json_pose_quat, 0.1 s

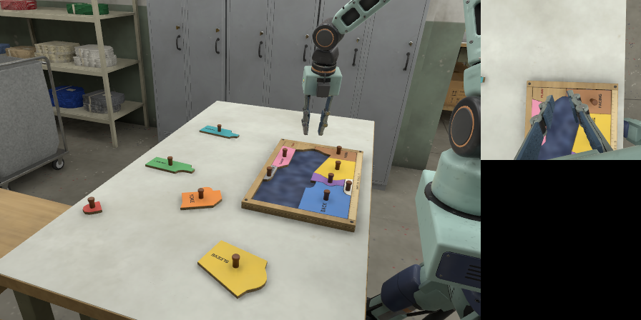R 375 -331 939, 6 -20 -98, -95 -30 0, 32. Base. Camera 249 699 1335, 29 -84 -45, -94 -34 2
{"arm": {"position": [0.375, -0.331, 0.939], "rotation": [0.064, 0.801, -0.589, 0.084], "gripper": 0.032}, "base": [0.000, 0.000, 0.000]}

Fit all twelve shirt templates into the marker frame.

{"arm": {"position": [0.441, -0.339, 0.939], "rotation": [0.066, 0.824, -0.553, 0.100]}}
